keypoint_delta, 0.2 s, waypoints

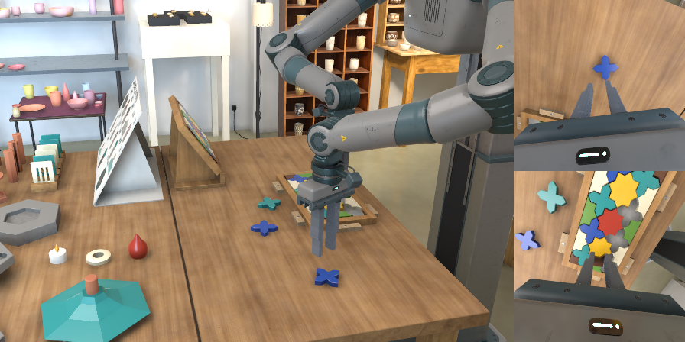R 212 609 1295, 0 100 1, 90 0 44, 23. L 153 623 1026, 1 100 0, -78 1 -63, 30. Base. Camera 683, 0 40 92, 100 -1 0

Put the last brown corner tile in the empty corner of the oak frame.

R558505481519500512481500484 L494508480496500502501501496 B500500500
